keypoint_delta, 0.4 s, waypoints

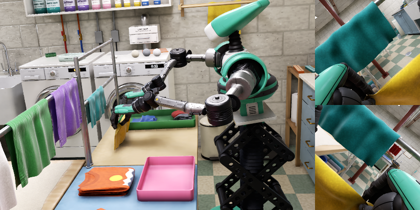R -200 554 1745, -43 90 -6, -89 -44 -11, 0, tips 16 38 124, 20 53 126, 4 49 126, -13 49 121, -28 49 109. L -222 551 1556, -42 90 14, 85 44 -27, 0, tips 16 -40 124, 21 -52 126, 4 -49 125, -12 -47 121, -28 -49 109. Base. Camera 675, -2 29 96, 100 8 0

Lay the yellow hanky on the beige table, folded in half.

R602580492477490497472481496t501514495i500491497m501495498r501500500l500500500 L599579486478490506473481508t500488496i500509497m501503499r500500500l500500500 B500500500
